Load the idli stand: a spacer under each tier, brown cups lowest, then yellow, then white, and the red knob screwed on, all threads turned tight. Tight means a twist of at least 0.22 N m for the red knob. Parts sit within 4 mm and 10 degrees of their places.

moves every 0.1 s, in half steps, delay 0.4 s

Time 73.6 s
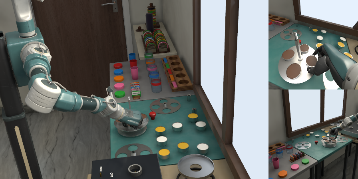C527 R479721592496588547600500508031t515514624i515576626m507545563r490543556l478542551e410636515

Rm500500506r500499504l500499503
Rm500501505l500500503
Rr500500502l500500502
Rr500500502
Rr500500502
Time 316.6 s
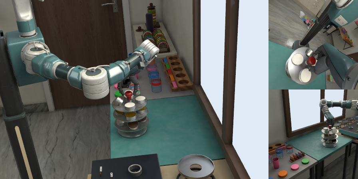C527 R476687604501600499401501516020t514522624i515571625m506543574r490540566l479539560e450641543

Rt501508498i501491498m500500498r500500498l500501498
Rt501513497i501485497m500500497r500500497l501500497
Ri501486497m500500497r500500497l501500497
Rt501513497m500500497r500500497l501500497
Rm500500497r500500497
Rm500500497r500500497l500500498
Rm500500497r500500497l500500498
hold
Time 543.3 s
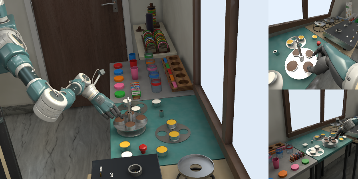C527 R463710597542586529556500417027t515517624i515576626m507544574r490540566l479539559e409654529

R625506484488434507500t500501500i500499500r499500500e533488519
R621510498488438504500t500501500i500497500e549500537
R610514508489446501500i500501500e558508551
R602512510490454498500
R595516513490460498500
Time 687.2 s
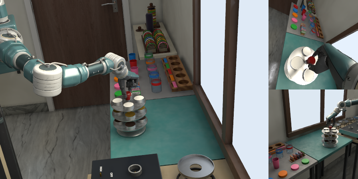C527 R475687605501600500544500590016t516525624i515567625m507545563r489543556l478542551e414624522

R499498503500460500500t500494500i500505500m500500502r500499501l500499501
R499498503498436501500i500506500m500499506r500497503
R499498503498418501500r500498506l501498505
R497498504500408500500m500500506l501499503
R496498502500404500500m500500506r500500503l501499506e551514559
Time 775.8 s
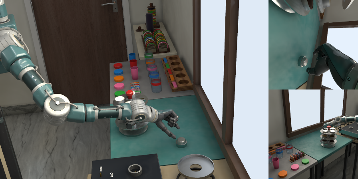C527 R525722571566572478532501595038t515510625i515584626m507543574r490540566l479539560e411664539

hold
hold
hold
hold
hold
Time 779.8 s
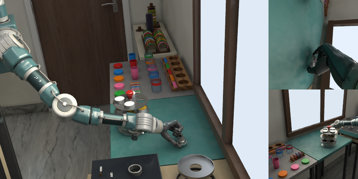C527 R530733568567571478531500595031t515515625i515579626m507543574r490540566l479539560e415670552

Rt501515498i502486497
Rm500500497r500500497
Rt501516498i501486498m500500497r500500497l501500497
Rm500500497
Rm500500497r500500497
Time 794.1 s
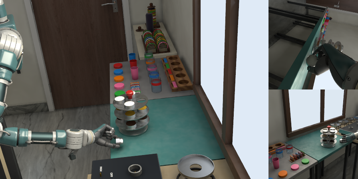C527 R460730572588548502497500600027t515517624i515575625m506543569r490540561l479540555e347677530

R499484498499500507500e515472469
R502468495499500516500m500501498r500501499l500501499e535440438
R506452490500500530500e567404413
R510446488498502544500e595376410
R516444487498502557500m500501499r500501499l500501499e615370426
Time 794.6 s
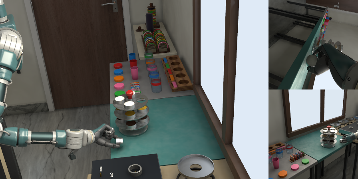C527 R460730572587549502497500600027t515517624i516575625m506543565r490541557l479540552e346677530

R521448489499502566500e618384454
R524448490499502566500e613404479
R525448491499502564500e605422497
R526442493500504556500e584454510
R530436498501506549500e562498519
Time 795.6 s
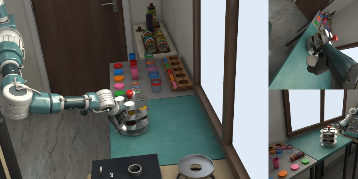C527 R467707568522598500501500600028t515517624i516575625m506545563r490543556l478542551e388637510

R555432548503518541500
R561436565503522537500
R563442573504524534500
R558452576507524530500
R549464576507522526500
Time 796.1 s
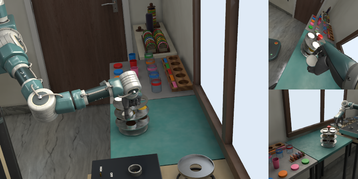C527 R477690571483599502511500599028t515517624i516575625m506545563r490543556l478542551e405650524

R535490583505518518500
R521516591504514512500
R505540583504512507500
R497550567502508504500
R490548541501506502500
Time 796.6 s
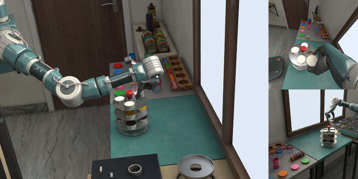C527 R491679589458590513530500595028t515517624i516575625m506545563r490543556l478542551e426649545

R489536522
R490522507
hold
R496502502
hold
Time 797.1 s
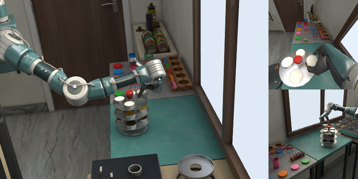C527 R492689606455587518538500593028t515517624i516575625m506545563r490543556l478542551e429654555

hold
hold
hold
hold
hold
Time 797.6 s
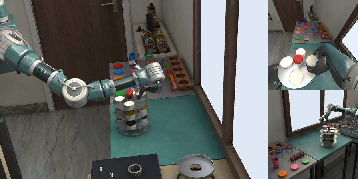C527 R491691606455587518538500593028t515517624i516575625m506545563r490543556l478542551e428656555

R494496501
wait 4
R495502503
R493508504
R493510504
R495510503
R496508502
R496508502
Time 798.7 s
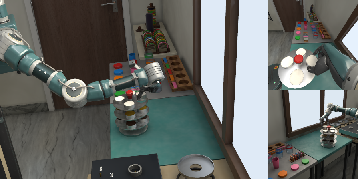C527 R491692606455587518538500593028t515517624i516575625m506545563r490543556l478542551e427656555

R496508502
R496508500
R496506500
hold
R498500501
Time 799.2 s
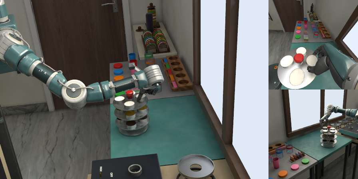C527 R490694607455587518538500593028t515517624i516575625m506545563r490543556l478542551e427658555

Rt502513498i501488498
Rt500506499i500495499
Rt500499500i500501500
Ri500501500
Rt500498500i501501500
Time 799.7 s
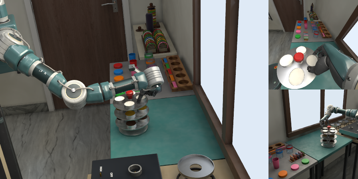C527 R490696606455587518538500593028t515517624i516575625m506545563r490543556l478542551e427658555

Rt500498500i500502500
Rt500496500i500504500m500500501
Rt500496500i500505500m500499505r500498503l500499501
Ri500504500m500498507r500498506l501498505
Rm500498508r500499505l501498504
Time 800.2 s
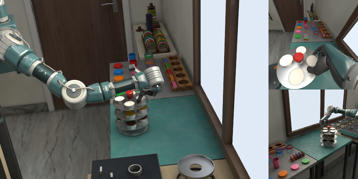C527 R490696606455587518538500593031t515515624i516577625m506545563r490543556l478542551e427658555

Rm500500506r500500503l501499506
Rm500501504r500500502
Rr500500502l500500504
Rr500500502l500500502
Rm500500501r500500502
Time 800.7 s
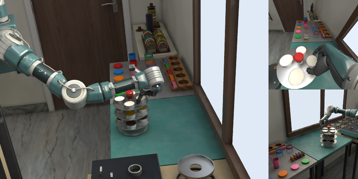C527 R490696606455587518538500593037t515511624i516582625m506543571r490541561l479540555e427658555

Rr500500502
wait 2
R500488500
R505474497
R511456490498498496500
R516444483497498495500t500498500i500503500
R519436472497500490500t500492500i500509500
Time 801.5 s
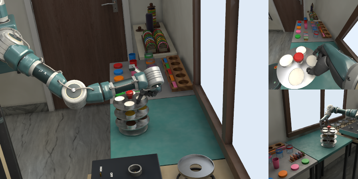C527 R490696606455587518538500593038t515510624i516582625m506544574r490541565l479539559e427658555

R520434460496500488500t500489500i500512500e510460481
R511450447494500485500
R501470436493500483500
R490490429493500483500
R485498420492500481500
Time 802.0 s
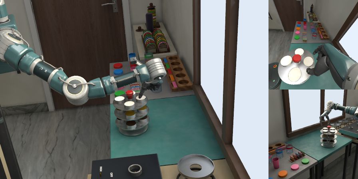C527 R494685603458589517537500593042t515508624i516586626m506544574r490541565l479539559e429653555

R480504415492500481500
R480506414492500481500
R481506420493500483500
R482504428493500483500
R486502444495500487500
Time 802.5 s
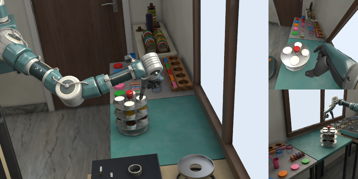C527 R495679586471595512537500593055t515499624i516595625m506544574r490541565l479539559e425649543

R491502462495500491500
R492502481
R495500494499500498500
hold
R497498499
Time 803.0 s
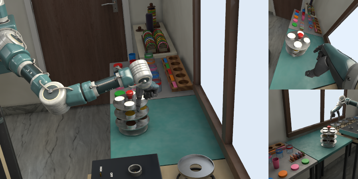C527 R492680567485599506537500593055t515499624i516595625m506544574r490541565l479539559e414647530

hold
hold
hold
hold
hold
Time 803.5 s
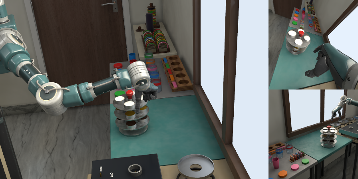C527 R492681564487599505537500593055t515499624i516595625m506544574r490541565l479539559e413646528

hold
hold
hold
hold
hold
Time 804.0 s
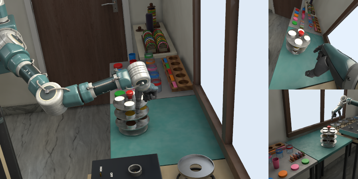C527 R492681564487599505537500593055t515499624i516595625m506544574r490541565l479539559e413646528

hold
hold
hold
hold
hold
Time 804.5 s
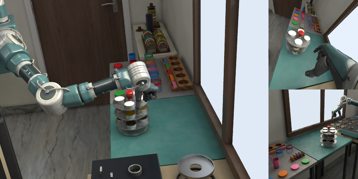C527 R492681564487599505537500593055t515499624i516595625m506544574r490541565l479539559e413646528

done
